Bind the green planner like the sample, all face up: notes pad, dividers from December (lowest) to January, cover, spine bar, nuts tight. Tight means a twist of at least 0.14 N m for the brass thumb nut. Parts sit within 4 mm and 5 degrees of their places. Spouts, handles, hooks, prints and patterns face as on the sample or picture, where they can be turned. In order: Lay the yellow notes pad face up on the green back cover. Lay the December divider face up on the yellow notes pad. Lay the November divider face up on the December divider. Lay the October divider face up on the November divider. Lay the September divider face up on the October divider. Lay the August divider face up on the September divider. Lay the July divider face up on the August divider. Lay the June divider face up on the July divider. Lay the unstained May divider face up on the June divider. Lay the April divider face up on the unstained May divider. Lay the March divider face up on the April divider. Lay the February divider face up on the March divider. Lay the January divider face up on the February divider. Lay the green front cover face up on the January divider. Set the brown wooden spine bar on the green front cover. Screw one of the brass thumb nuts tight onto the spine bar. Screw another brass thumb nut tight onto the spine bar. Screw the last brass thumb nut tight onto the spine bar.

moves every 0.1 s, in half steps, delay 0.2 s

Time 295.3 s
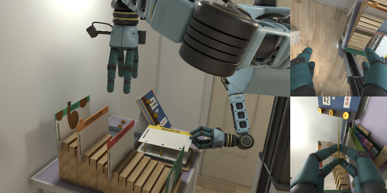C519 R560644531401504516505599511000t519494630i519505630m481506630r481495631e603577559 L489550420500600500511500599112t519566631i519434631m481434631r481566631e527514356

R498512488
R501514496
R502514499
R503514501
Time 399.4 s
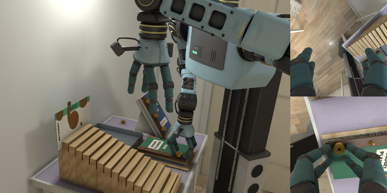C519 R545650510499600500408499538033t518475631i519525631m481524631r481476631e556577583 L504555403500600500461500592112t519566631i519434631m481434631r481566631e569518367

R480500498499360498500
R483500493500358500500
R483500489500358500500
R487500486500360500500
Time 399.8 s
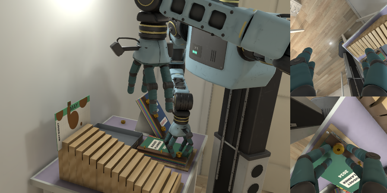C519 R541650510500600500410500457033t518475631i519525631m481524631r481476631e540579584 L504555403500600500461500592112t519566631i519434631m481434631r481566631e569518367

R490500482502360499500
R495500480502360499500
R499500479500360500500e433506466
R504500480500360500500
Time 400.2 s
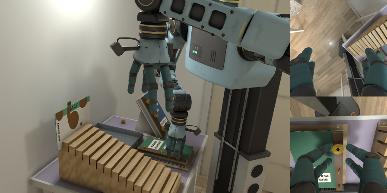C519 R539651507499600500473500404033t518475631i519525631m481524631r481476631e528580582 L504555403500600500461500592112t519566631i519434631m481434631r481566631e569518367

R509500482500358500500
R514500485502358499500
R516498486502360499500
R518498490502360499500
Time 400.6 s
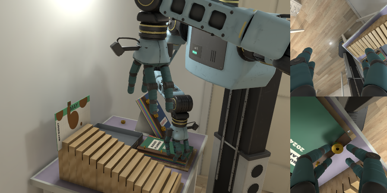C519 R539651503499600500554500416033t518475631i519525631m481524631r481476631e517581576 L504555403500600500461500592112t519566631i519434631m481434631r481566631e569518367

R521498493500360500500
R522500497500360500500
R522500503502360499500
R522500507502360499500
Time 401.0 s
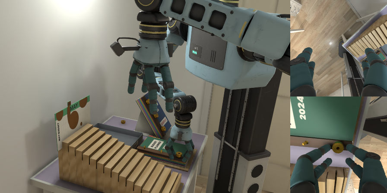C519 R542650502499600500599501484033t518475631i519525631m481524631r481476631e508581569 L504555403500600500461500592112t519566631i519434631m481434631r481566631e569518367

R520500510502358499500e445480451
R517500513500358500500
R515500518500360500500
R510500522502360499500
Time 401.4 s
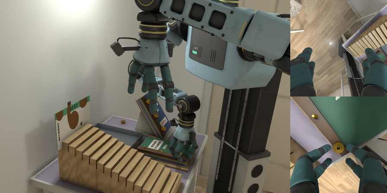C519 R546651502499600500578501563033t518475631i519525631m481524631r481476631e500579561 L504555403500600500461500592112t519566631i519434631m481434631r481566631e569518367

R508500523502360499500
R502500523502360499500
R499500522500362500500
R496500518502378499500
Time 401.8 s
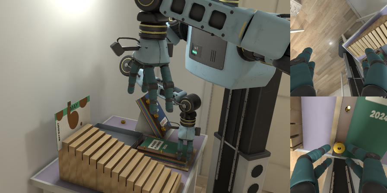C519 R548651506500600500505500600033t518475631i519525631m481524631r481476631e491574552 L504555403500600500461500592112t519566631i519434631m481434631r481566631e569518367

R494498515502400499500
R495498510502438499500
R498498507500470500500
R501500504
